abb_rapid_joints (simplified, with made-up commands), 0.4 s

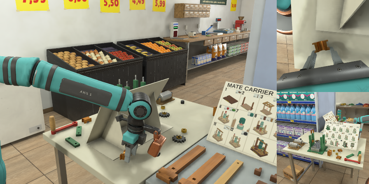R joints 70 1 110 5 78 29, 271 -508 861, 3 17 -98, 98 -18 0, 45. Base. Camera -518 -752 1401, 92 25 -31, 26 -97 0
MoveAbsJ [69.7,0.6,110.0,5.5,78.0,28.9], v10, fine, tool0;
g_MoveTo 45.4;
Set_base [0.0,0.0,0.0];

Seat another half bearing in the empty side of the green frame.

MoveAbsJ [69.7,0.2,108.3,5.5,80.4,29.1], v60, fine, tool0;
g_MoveTo 35.5;
Set_base [0.0,-0.1,0.0];
